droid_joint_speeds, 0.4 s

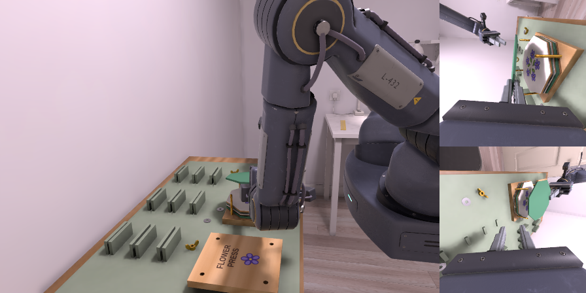R joints 15 34 -22 110 50 63 -67, 407 -229 955, 15 78 -61, 0 62 79, 30. L joints 24 50 -1 122 82 61 -92, 402 79 949, 30 -93 -20, 0 20 -98, 4. Torso joints 573. Base. Camera 299 776 1252, 25 -93 -28, -97 -24 -5

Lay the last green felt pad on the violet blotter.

[0.00, 0.00, 0.00, 0.00, 0.00, 0.00, 0.00, 0.73, 0.01, 0.05, 0.00, -0.02, 0.01, 0.00, -0.03, 1.00, 0.000, 0.000, 0.000, 0.000]
